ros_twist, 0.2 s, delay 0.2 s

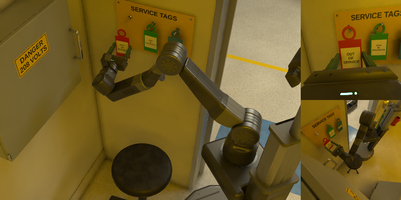R 614 352 1163, 74 -64 19, -66 -75 3, 69. Camera -685 728 2167, 65 -26 -71, -37 -93 1

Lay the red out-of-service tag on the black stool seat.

twist: {linear: {x: -0.103, y: 0.020, z: -0.198}, angular: {x: 0.11, y: 0.43, z: 0.39}}
gripper: {position: 0.067}
